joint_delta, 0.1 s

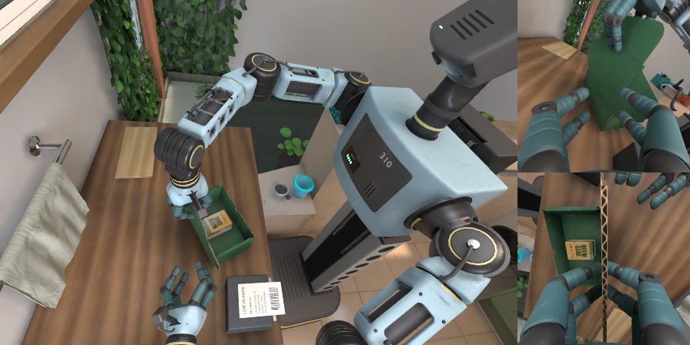R joints 96 8 -97 64 99 -90 35, 528 -19 188, -5 -3 -100, 93 35 -6, 0, tips 18 -7 126, 19 6 126, -19 5 126, -19 -7 127. L joints 54 27 -60 38 142 -90 11, 535 117 120, -17 -97 -15, -87 8 48, 39, tips 19 28 131, 19 -28 131, -19 -27 131, -19 27 131. Torso joints 729. Base. Camera 523 307 743, -27 -59 -76, -96 20 18

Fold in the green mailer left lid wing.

R499525499535503506534500t500520488i500469475m500468474r500535472 L502497500495500499500501t500500500i500500500m500500500r500500500 B500500500
